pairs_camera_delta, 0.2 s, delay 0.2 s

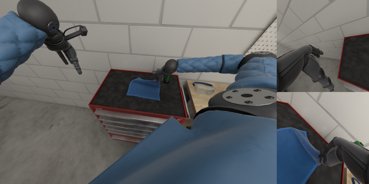R 155 -91 706, 0 65 76, -4 -76 65, 0, tips 16 37 125, 24 53 126, 6 53 126, -13 47 121. L -295 -126 439, 0 67 74, 59 60 -54, 96, tips 17 13 122, 29 -106 123, 6 -107 125, -18 -107 121. Camera 558, 0 -67 -74

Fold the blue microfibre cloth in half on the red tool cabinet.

R: position x=+11 y=+68 z=-16 rotation rx=-0.1 ry=+0.0 rz=+0.0 thumb thumb_x=+3 thumb_y=+22 thumb_z=-8 index index_x=-1 index_y=-14 index_z=-6 middle middle_x=+0 middle_y=-7 middle_z=-4 ring ring_x=-1 ring_y=+0 ring_z=+0 | L: position x=+0 y=+0 z=-1 rotation rx=+0.1 ry=+0.0 rz=+0.0
